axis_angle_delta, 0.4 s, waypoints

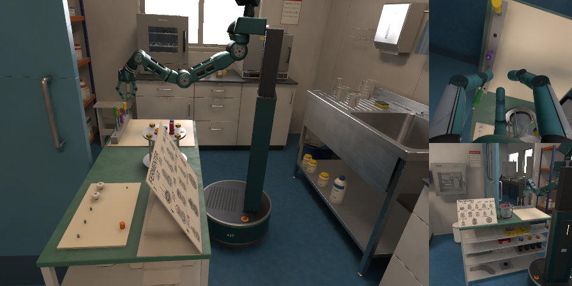R 661 212 207, 5 3 -100, -100 0 -5, 32, tips 0 -24 152, 21 12 152, -21 12 152. Base. Camera -42 1621 655, 12 -90 -43, -99 -16 5

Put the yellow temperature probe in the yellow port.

position: 7.9 -11.1 -3.4; rotation: -0.03 -0.04 -1.00 11.2; gripper: 3.2; thumb: 0.0 0.0 0.0; index: 0.0 0.0 0.0; middle: 0.0 0.0 0.0
